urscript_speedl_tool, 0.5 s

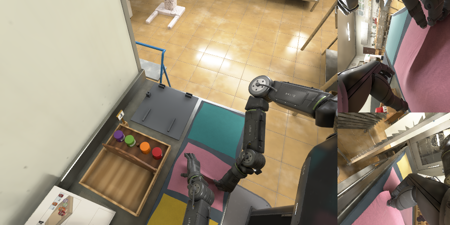R 199 835 135, -38 91 18, -42 0 -91, 0, tips 11 29 106, 14 41 105, 3 40 106, -10 38 102, -23 40 92. L 52 807 208, -50 82 29, -43 5 -90, 70, tips 13 2 105, 17 -80 106, 3 -81 105, -10 -80 102, -23 -82 89. Base. Camera 857, -3 85 52, 100 3 0

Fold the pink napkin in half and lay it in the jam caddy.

speedl(in_tool([0.000, 0.000, 0.000, 0.00, 0.00, 0.00]), a=5) # right
rq_move(255) # right
set_thumb([0.000, 0.000, 0.000]) # right
set_index([0.000, 0.000, 0.000]) # right
set_middle([0.000, 0.000, 0.000]) # right
set_ring([0.000, 0.000, 0.000]) # right
set_little([0.000, 0.000, 0.000]) # right
speedl(in_tool([0.031, -0.008, 0.040, 0.00, 0.00, 0.00]), a=5) # left
rq_move(56) # left
set_thumb([-0.001, -0.005, 0.000]) # left
set_index([0.002, 0.002, 0.001]) # left
set_middle([0.000, 0.003, 0.000]) # left
set_ring([0.000, 0.000, 0.000]) # left
set_little([0.001, 0.002, 0.001]) # left
set_base([0.000, 0.000, 0.000])
